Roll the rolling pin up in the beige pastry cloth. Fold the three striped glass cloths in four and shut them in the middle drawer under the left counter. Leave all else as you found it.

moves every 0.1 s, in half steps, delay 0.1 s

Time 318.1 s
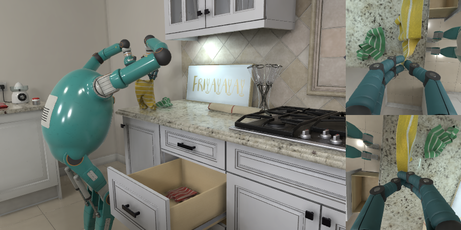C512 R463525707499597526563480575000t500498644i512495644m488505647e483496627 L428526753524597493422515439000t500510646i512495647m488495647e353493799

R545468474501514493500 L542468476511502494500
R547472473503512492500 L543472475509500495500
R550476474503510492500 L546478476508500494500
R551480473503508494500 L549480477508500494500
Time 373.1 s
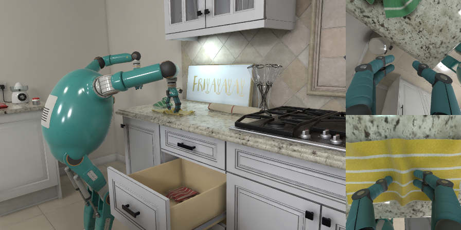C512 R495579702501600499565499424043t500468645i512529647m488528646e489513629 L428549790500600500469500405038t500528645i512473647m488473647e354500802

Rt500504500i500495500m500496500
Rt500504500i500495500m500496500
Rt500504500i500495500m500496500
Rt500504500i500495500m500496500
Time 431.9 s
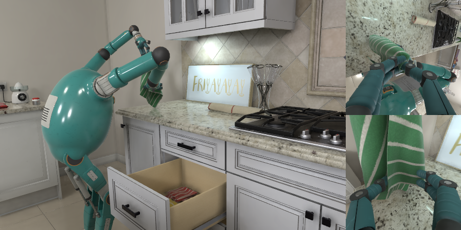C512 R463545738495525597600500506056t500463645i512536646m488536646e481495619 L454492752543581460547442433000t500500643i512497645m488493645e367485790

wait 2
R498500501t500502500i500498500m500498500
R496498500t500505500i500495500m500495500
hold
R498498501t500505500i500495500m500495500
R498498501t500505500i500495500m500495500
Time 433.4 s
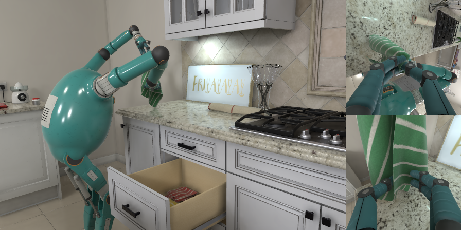C512 R461544738495525597600500506027t500478645i512522647m488522646e481494619 L454492752543581460547442433000t500500643i512497645m488493645e367485790

R496498500t500505500i500495500m500495500
Rt500505500i500495500m500495500
R498500501t500505500i500495500m500495500
R498500501t500505500i500495500m500495500
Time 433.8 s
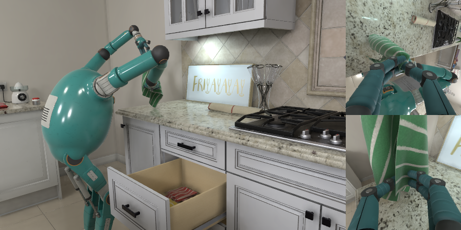C512 R460544738495525597600500506015t500484645i512516647m488516646e480493620 L454492752543581460547442433000t500500643i512497645m488493645e367485790

R497498499t500505500i500495500m500495500
Rt500505500i500495500m500495500
Rt500505500i500495500m500495500
Rt500505500i500495500m500495500
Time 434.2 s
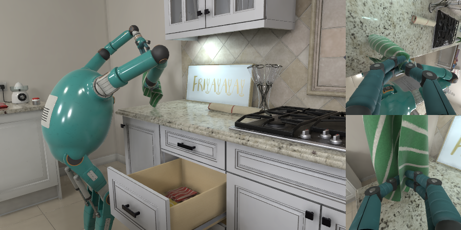C512 R460544738495525597600500506004t500490645i512511647m488511647e480493620 L454492752543581460547442433000t500500643i512497645m488493645e367485790

Rt500505500i500495500m500495500
Rt500505500i500495500m500495500
Rt500505500i500494500m500494500
Rt500502499i500493499m500493499
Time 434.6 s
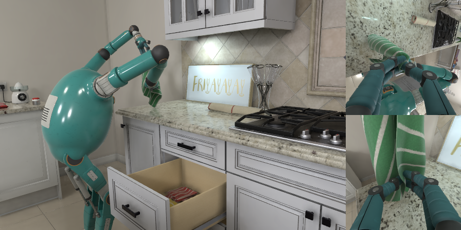C512 R460544738495525597600500506000t500494646i512507648m488507647e480493620 L454492752543581460547442433000t500500643i512497645m488493645e367485790

Rt500512494i500489495m500490495
Rt500524487i500481490m500482490
Rt500531480i500476486m500477486
Rt500530481
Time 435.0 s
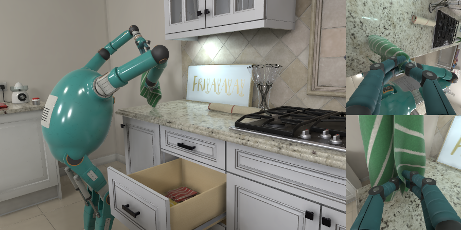C512 R460544738495525597600500506000t500493647i512505648m488505648e480493620 L454492752543581460547442433000t500500643i512497645m488493645e367485790

Rm500478488
hold
hold
hold
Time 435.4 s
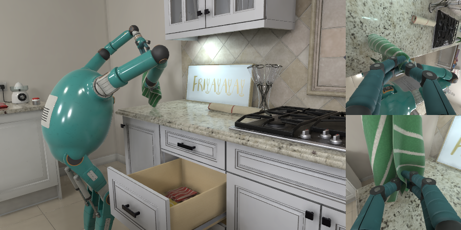C512 R460544738495525597600500506000t500497645i512503647m488503646e480493620 L454492752543581460547442433000t500500643i512497645m488493645e367485790

hold
hold
hold
hold
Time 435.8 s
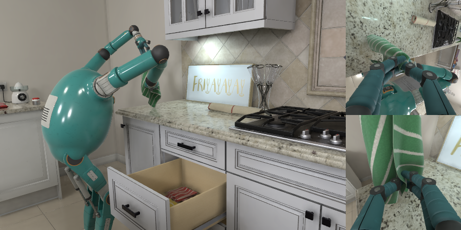C512 R460544738495525597600500506000t500497645i512503647m488503646e480493620 L454492752543581460547442433000t500500643i512497645m488493645e367485790

hold
hold
hold
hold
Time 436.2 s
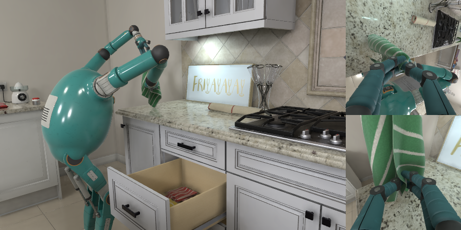C512 R460544738495525597600500506000t500497645i512503647m488503646e480493620 L454492752543581460547442433000t500500643i512497645m488493645e367485790

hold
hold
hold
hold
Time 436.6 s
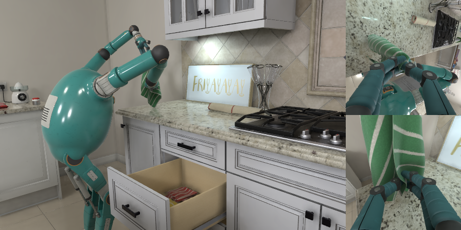C512 R460544738495525597600500506000t500497645i512503647m488503646e480493620 L454492752543581460547442433000t500500643i512497645m488493645e367485790

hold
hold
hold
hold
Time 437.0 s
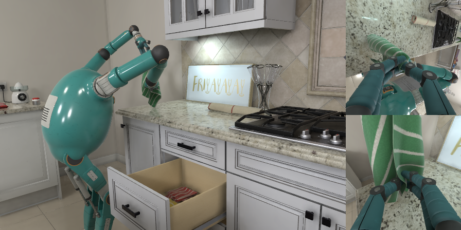C512 R460544738495525597600500506000t500497645i512503647m488503646e480493620 L454492752543581460547442433000t500500643i512497645m488493645e367485790

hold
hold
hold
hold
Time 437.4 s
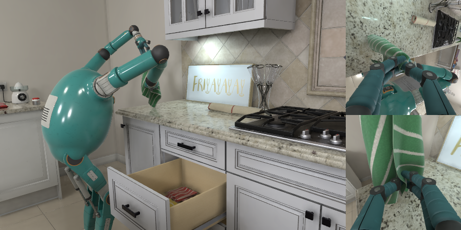C512 R460544738495525597600500506000t500497645i512503647m488503646e480493620 L454492752543581460547442433000t500500643i512497645m488493645e367485790

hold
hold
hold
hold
